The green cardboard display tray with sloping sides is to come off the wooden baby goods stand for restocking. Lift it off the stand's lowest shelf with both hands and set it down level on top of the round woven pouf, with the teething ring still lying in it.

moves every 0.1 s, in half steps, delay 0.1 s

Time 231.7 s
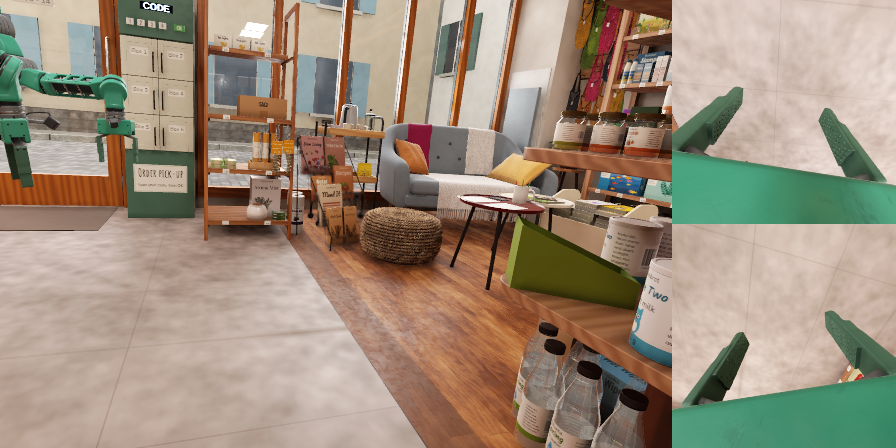C514 R316548490505600506572501431104e225483521 L307549617504600497401503486104e211476633

hold
B501500500
B504500498
B507501496
B511502495
B515502494
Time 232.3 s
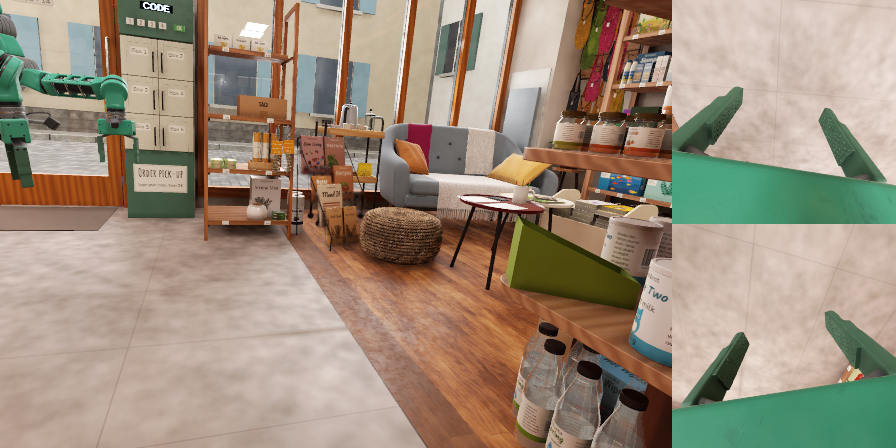C514 R318548490505600506572501430104e227483522 L309549617504600497401503487104e214476634

B519502492
B522503490
B525503488
B528503487
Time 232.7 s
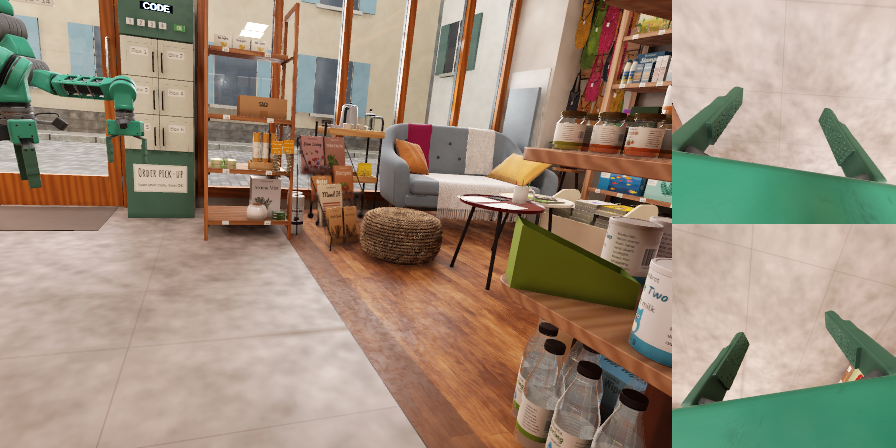C514 R323548490505600506570501429104e234483525 L318549618504600497401503489104e224476637

B532504486
B536505484
B539505482
B542505481
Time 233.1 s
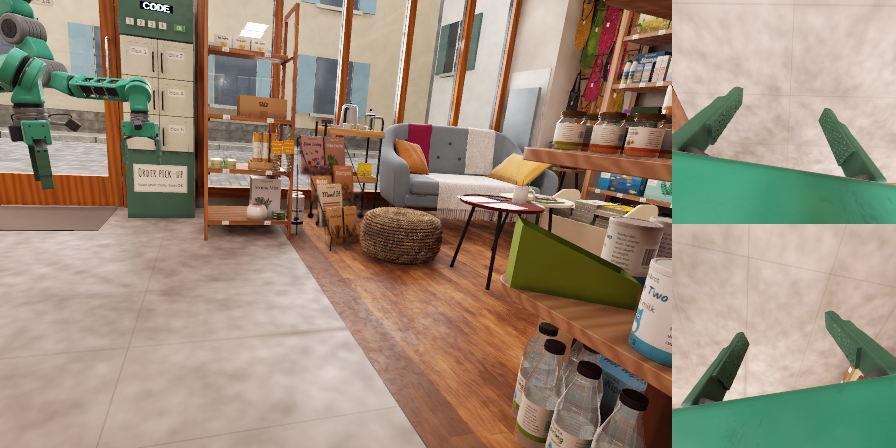C514 R331548491505600506567501425104e245483529 L332549618503600497400503494104e241476642

B546505479
B548505478
B551505477
B554506476
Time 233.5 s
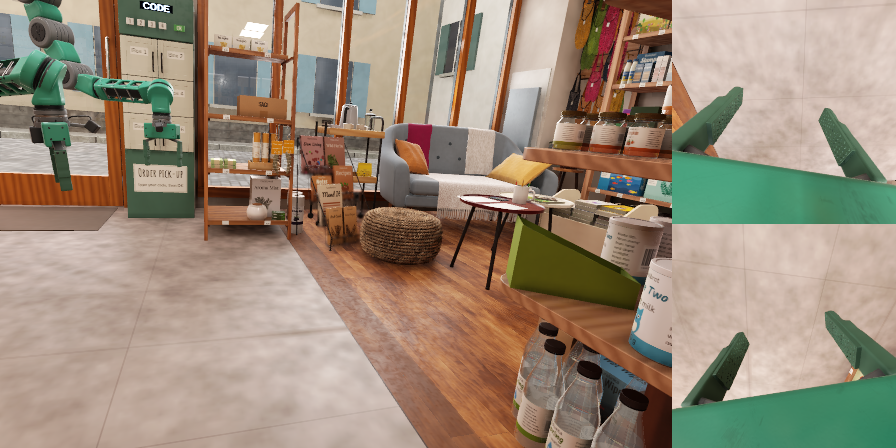C514 R346548490506600505561501421104e260483534 L356549617503600497400503501104e264476647

B556506475
B558506474
B561507472
B563507471
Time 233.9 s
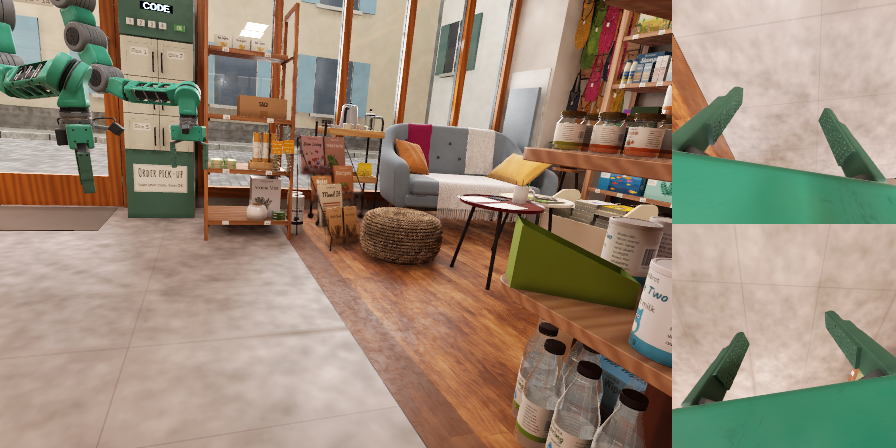C514 R359548489506600505555501417104e280483539 L378549615503600497400503508104e293476652

B564507471
B566507470
B568507469
B570507469
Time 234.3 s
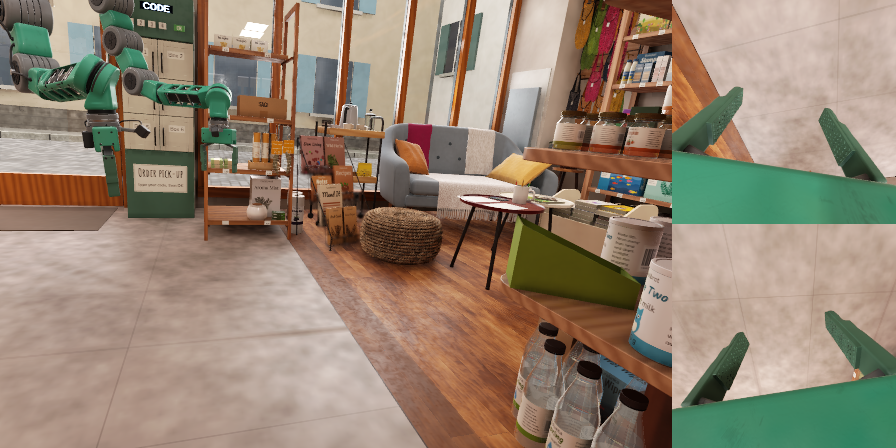C514 R376548485507600504548501412104e302483543 L407549609503600496402503517104e325476654

B572507468
B572507467
B573508467
B575508466
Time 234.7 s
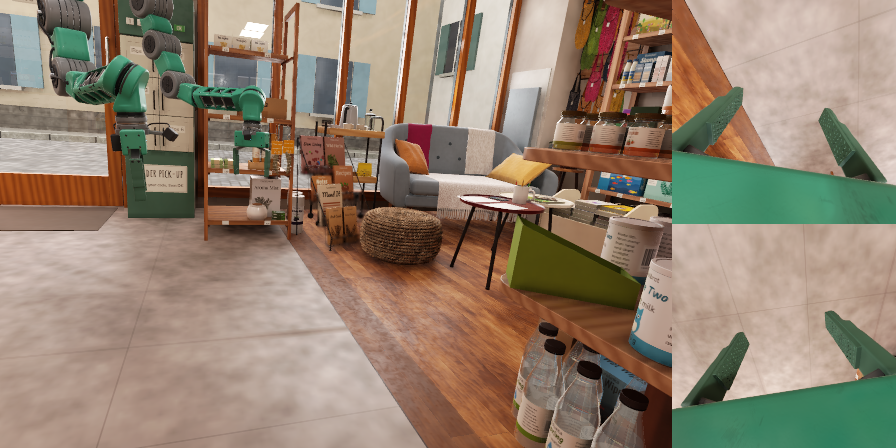C514 R397548479507600504538501407104e328483545 L441549599502600496404503528104e361476652

B575508466
B576508466
B575507466
B575507466
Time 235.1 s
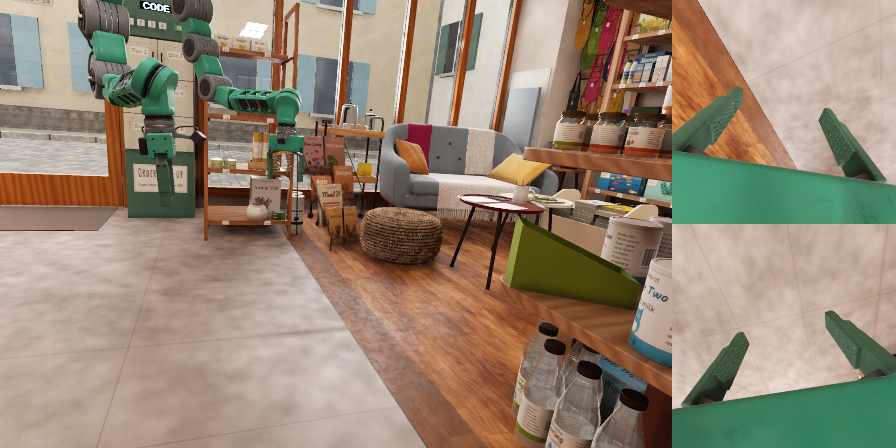C514 R415548472508600503529501404104e353483544 L469549588502600496407503537104e398476647

B576508465
B576508466
B575508466
B575508466
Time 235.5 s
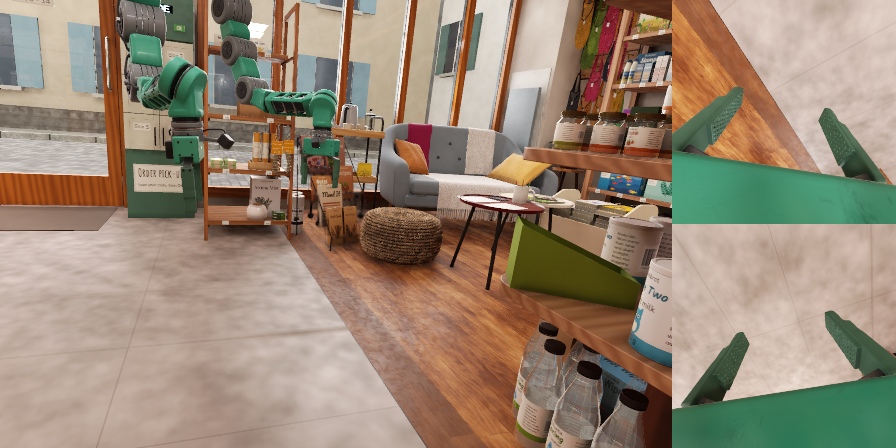C514 R435548461508600502518501402104e379483540 L502549570501600496412503547104e434476638

B574507467
B574507467
B572507467
B570508468
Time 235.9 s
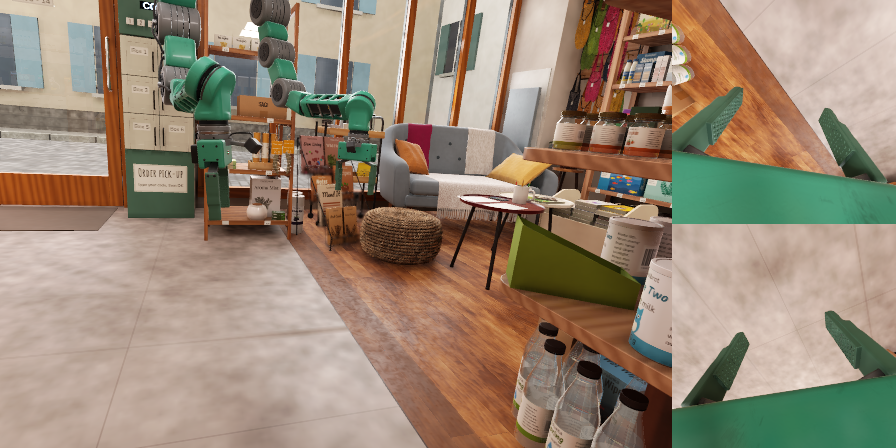C514 R451548450508600501508501400104e403483534 L529549551501600496417503556104e468476626

B569507469
B567507470
B565507471
B562507472
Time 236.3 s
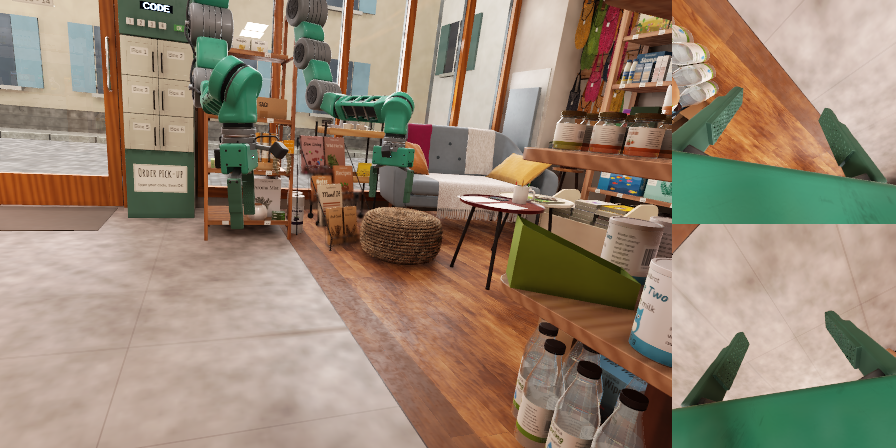C514 R463548440508600501499501400104e426483526 L549549534501600495422503562104e499476612

B561507472
B559506473
B556506475
B553506476
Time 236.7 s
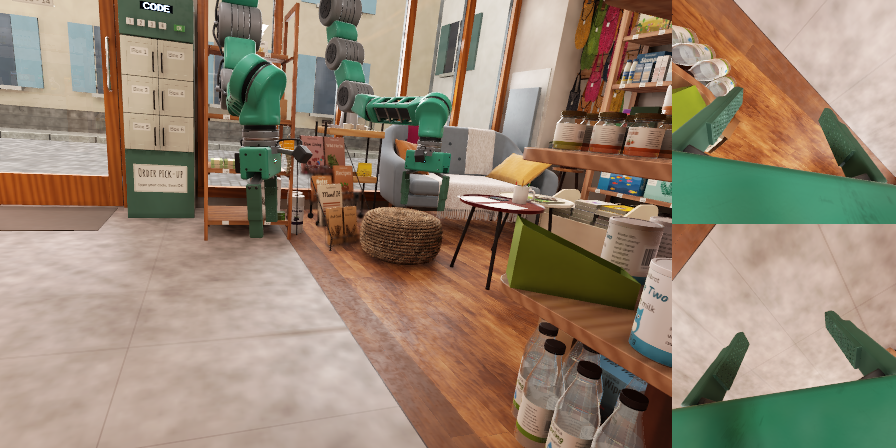C514 R475548428508600500491501400104e444483518 L569549515500600495427503569104e524476597

B551506477
B548505478
B545505480
B543505481
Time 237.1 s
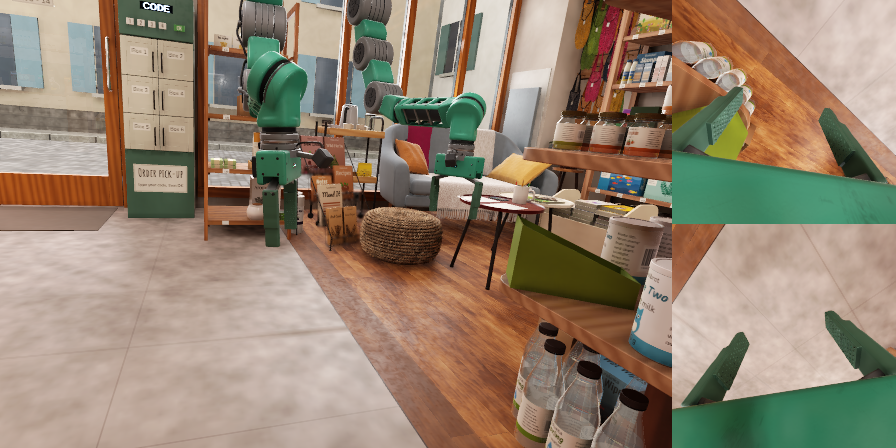C514 R484548417508600499484501401104e459483509 L585549496500600495433503574104e544476584

B539505482
B535504484
B532504485
B529503487
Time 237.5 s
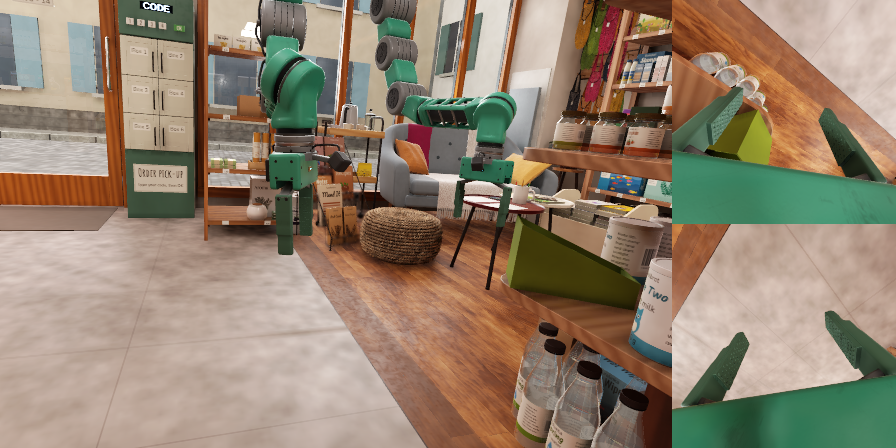C514 R490548410508600499479501402104e469483503 L594549484500600495436503577104e558476573

B526503488
B523503490
B519503492
B515502493
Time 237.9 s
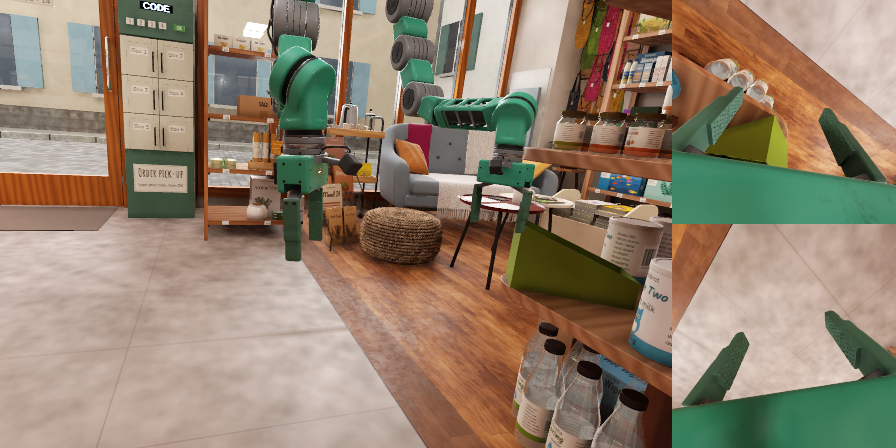C514 R494548404508600499476501403104e476483498 L600549475500600495439503579104e567476565

B509503494
B503503496
hold
hold
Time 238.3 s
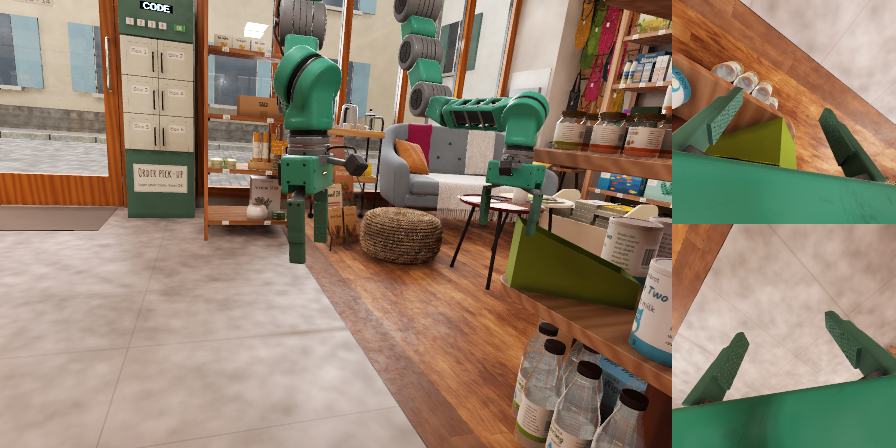C514 R495548403508600499474501403104e478483498 L602549473499600496440503580104e569476564

hold
hold
hold
hold
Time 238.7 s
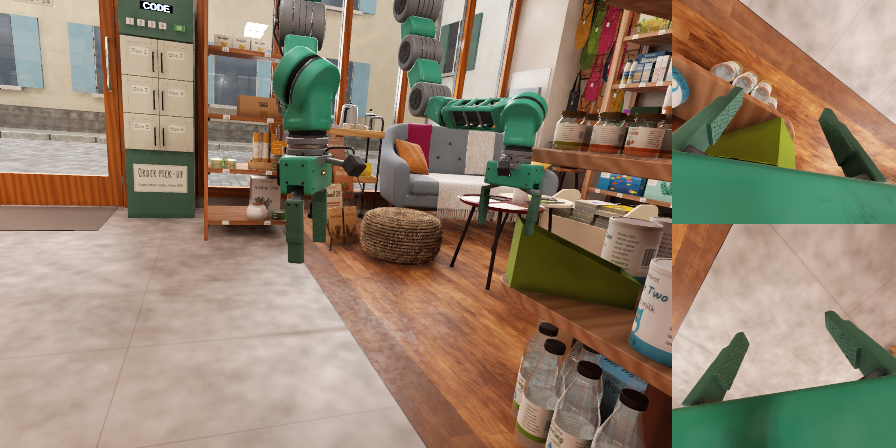C514 R494548403508600499474501403104e478483498 L602549472499600495440503580104e569476564

hold
hold
hold
R509502509496504504460 L507498513501506494460
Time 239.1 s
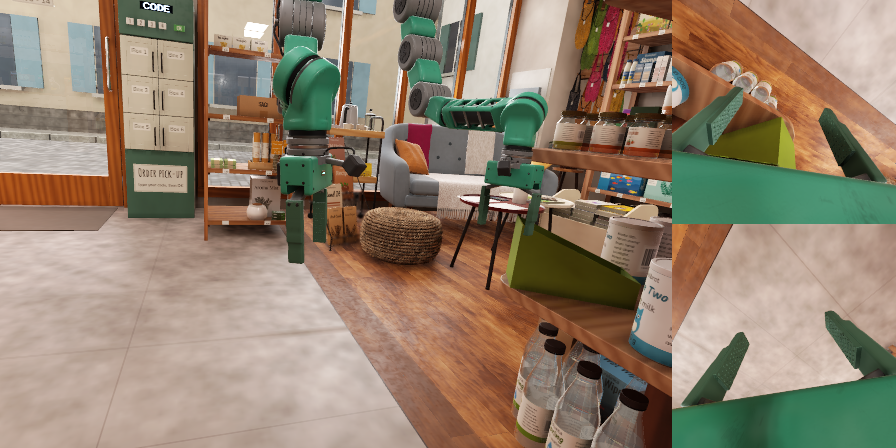C514 R494548403508600499474501403104e478483498 L602549473499600495440503580104e569476564

R520506520489510505460 L513494527503512488460
R531508535483516506460 L518490544504518484460
R542508544479518506500 L521486552504522480500
R552506547478516504500 L520482558504524476500
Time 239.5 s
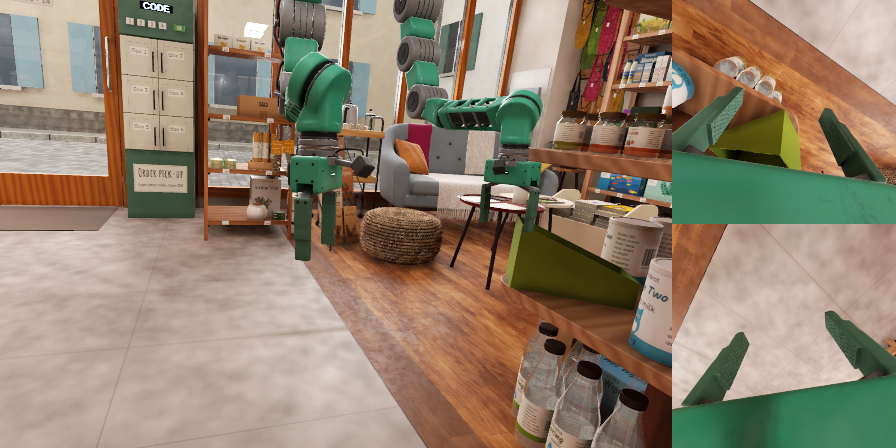C514 R499549408503599489466491406101e477485509 L604547479508600497449507586104e566480571

R559504550478516502460 L518478558507526475500
R569500551476512498460 L516478558507526475500
R579498552477508492464 L519478556506526477460
R585498553479504488500 L519480556506526477460
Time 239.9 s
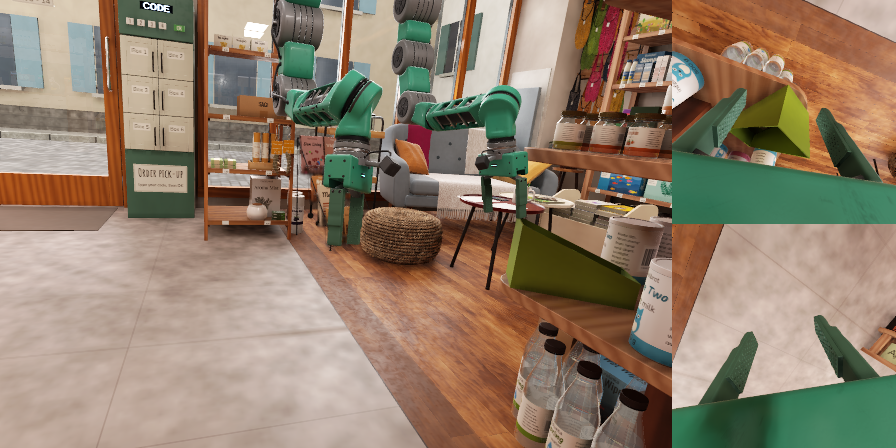C514 R513550419501596472457475413067e470484523 L608543491525597497468511594086e561483584

R591496551479502486500 L517480554504526476462
R595494552482498482500 L515480550504524478500
R597492554486496481500 L516482546504520478500
R599490554488494479500 L516484542504520480500
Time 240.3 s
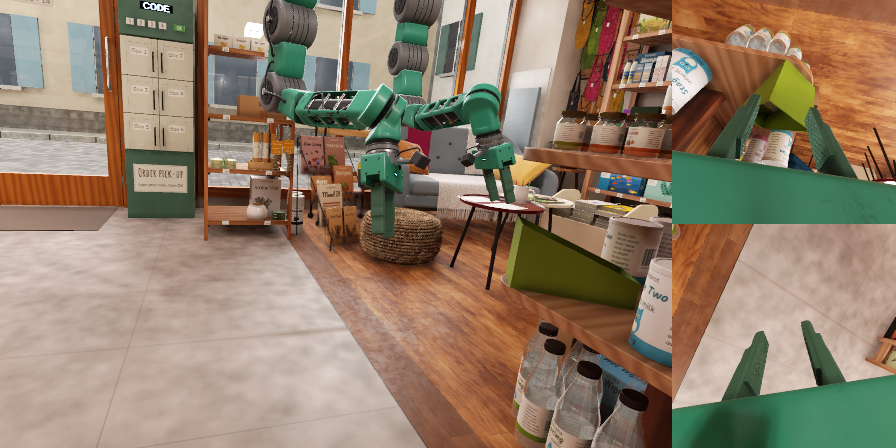C514 R535548432512590458453468418044e462482526 L612538504542591494490511599046e557484598

R599490552490492477500 L516486540504520482500
R599492556492490477500 L516486538504518484500
R597490558494490477500 L517488536504516484500
R597488560496490476500 L517488534504516484500
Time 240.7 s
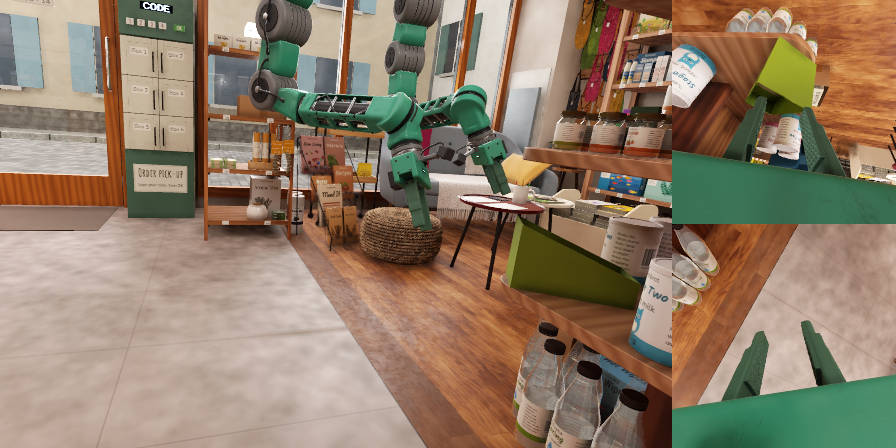C514 R556546444529583453453470417044e458482523 L616535512551585490505509599044e553483608

R596488562498490476500 L517492532504516484500
R594488565500490476500 L519494532504516484500
R594486567503490474500 L521494530504514484500
R592484569505490474500 L521496528501514486500
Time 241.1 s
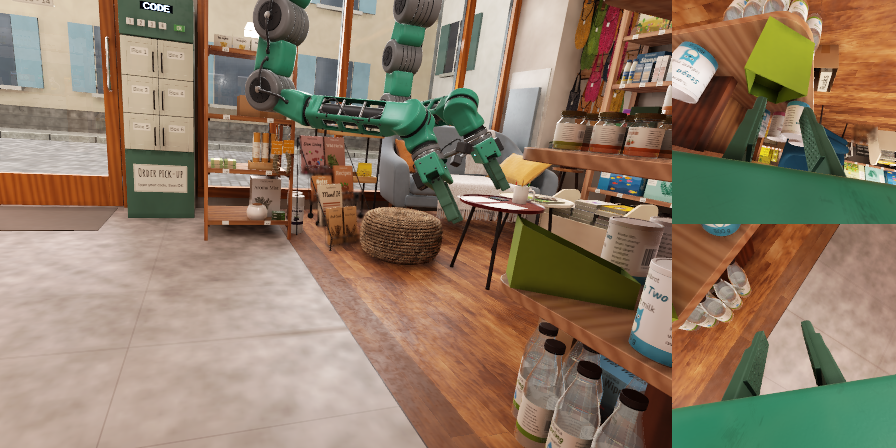C514 R576543458547576455454478414044e458483518 L619533519559579486517505598044e550481617

R590484571505490474500 L524498524501514486500
R591482573507490475500 L526500523503514486500
R587486575508492477500 L526502521503514488500
R587482575510492477500 L528506517501510490500
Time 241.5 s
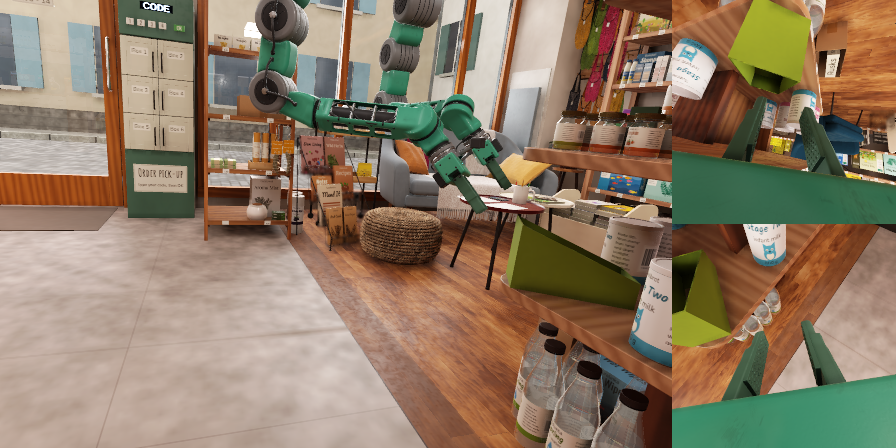C514 R592540471561569461456488411044e463484514 L624533523564574481527502596044e546480623

R583484576510490479500 L528510517501506494500
R575490574510490485500 L529512511500504496500
R568498569507488491500 L529514507
R558502560502488496500 L528514505
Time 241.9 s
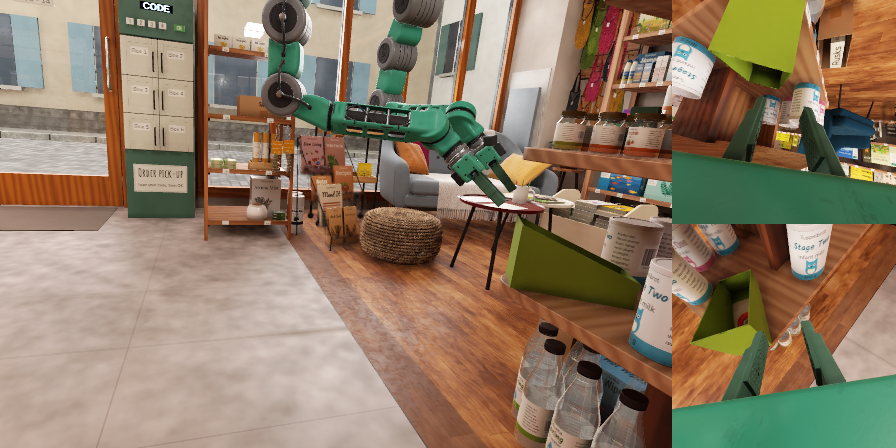C514 R611537490572563471462500407044e471485512 L631536526566572479531500595044e543479622

R549504551500488500500 L524512502
R538504538502490502500 L516512502
R528504527 L512510501
R513502511500498500500
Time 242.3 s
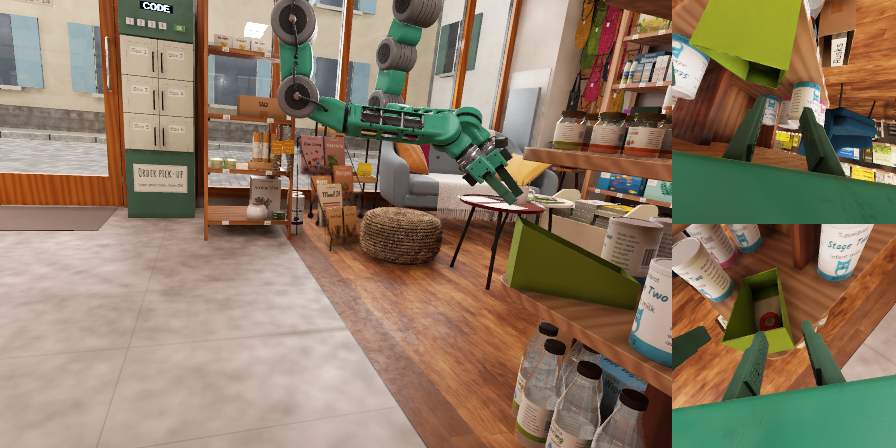C514 R619538498574563476468500405044e479485512 L635538527566572479531500595044e543480620

R504502504
hold
hold
R511516493 L511518495
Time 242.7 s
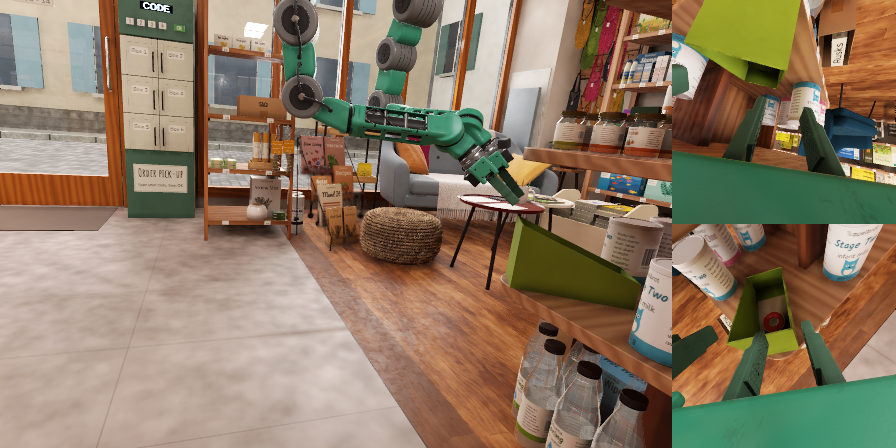C514 R620538499574563476469500405044e479485512 L635538527566572478531500595044e543480620

R523534486 L523536488
R538546482 L534550483500500502500
R546548480 L540554480
R548550481 L544556482500502500500
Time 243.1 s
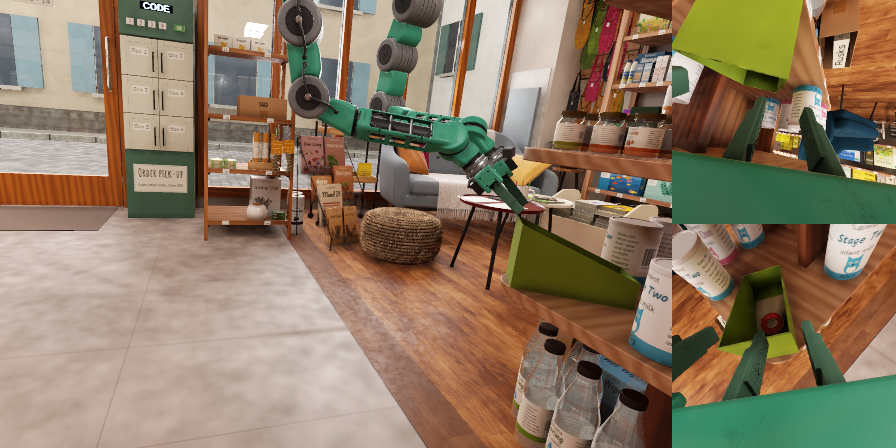C514 R627547495574563476469500405044e488484512 L642548524566572479531500595044e546482613

R546546482 L544552484
R544540484 L539546488
R542538486 L537542488
R539534488 L535540487
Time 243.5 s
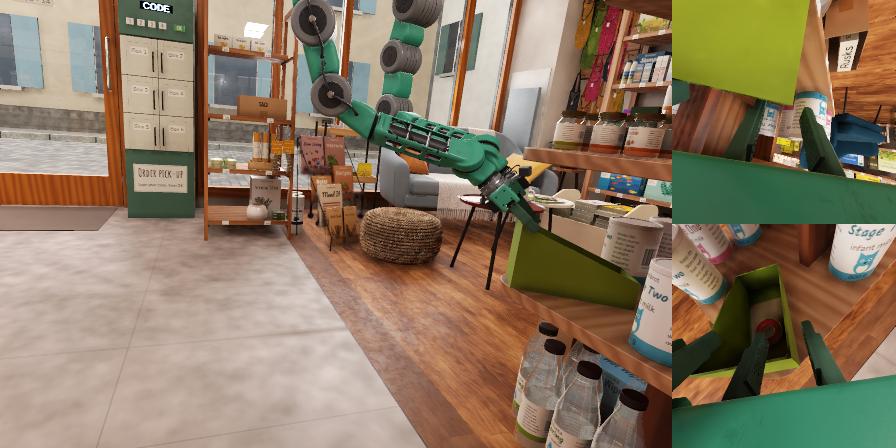C514 R637556492574563476469500405044e502481511 L650558521566572478532500595044e551484604

R535530489 L531534489
R527522491 L523526492
R517516494 L517518494
R508508497 L508510497
